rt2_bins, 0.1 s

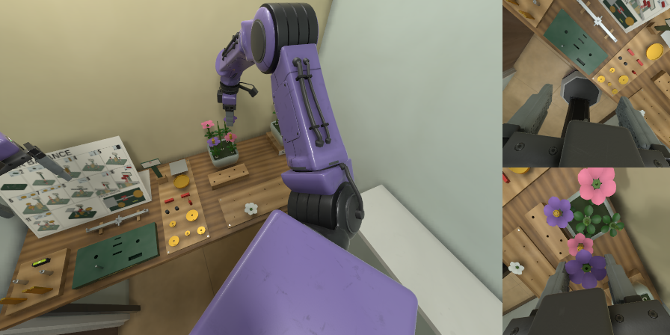R 522 -519 259, 6 6 -100, 59 -81 -1, 52. L 565 38 404, 0 0 -100, 0 -100 0, 94. Base. Head -55 52. Camera 94 -61 729, 35 -50 -79, -82 -57 0

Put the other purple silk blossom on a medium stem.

0 141 122 133 128 128 132 129 128 128 128 128 128 128 0 128 128 128 128 128
